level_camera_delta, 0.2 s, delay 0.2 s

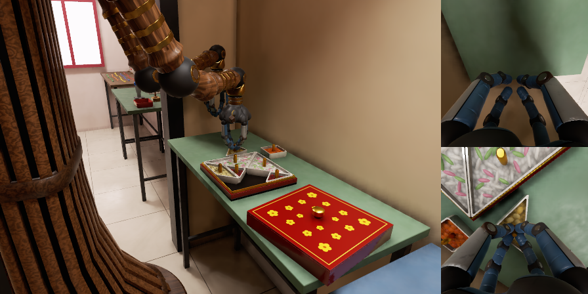R 60 430 1144, 0 100 0, -58 0 81, 11, tips 0 -15 180, 15 0 179, 0 16 179, -15 0 179. L -17 355 1406, 0 100 0, -41 0 -91, 22, tips 0 21 178, 21 0 179, 0 -21 179, -21 0 179. Camera 476, 0 36 93, 100 0 0

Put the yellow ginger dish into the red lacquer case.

R500500500500500500489t500518489i475500484m500477486r524500486 L500500500500500500501t500500500i500500500m500500500r499500499
